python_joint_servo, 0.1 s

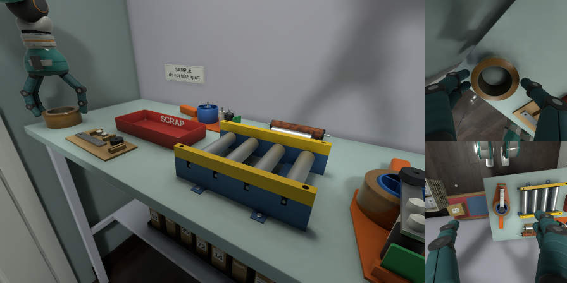R joints 132 51 -69 109 113 -98 0, 408 -33 268, 0 0 -100, 0 100 0, 126, tips 0 -75 146, 12 74 147, -12 74 147. L joints 69 116 -84 77 -53 57 -74, 336 694 41, 0 0 -100, 72 -69 0, 89, tips 0 52 146, 12 -54 147, -12 -53 147. Torso joints 360. Base. Camera 165 56 190, 72 55 -42, 61 -79 0
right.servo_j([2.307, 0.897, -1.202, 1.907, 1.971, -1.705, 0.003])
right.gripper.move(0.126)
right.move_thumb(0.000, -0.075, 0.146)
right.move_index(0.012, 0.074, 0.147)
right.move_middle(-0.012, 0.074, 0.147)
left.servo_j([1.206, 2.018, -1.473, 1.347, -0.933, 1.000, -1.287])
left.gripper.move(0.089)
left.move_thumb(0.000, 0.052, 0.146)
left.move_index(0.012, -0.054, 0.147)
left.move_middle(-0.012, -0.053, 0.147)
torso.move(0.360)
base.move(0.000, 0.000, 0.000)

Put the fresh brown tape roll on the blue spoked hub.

left.servo_j([1.197, 2.005, -1.481, 1.343, -0.929, 0.981, -1.288])
left.gripper.move(0.082)
left.move_thumb(0.000, 0.046, 0.146)
left.move_index(0.012, -0.048, 0.147)
left.move_middle(-0.012, -0.047, 0.147)
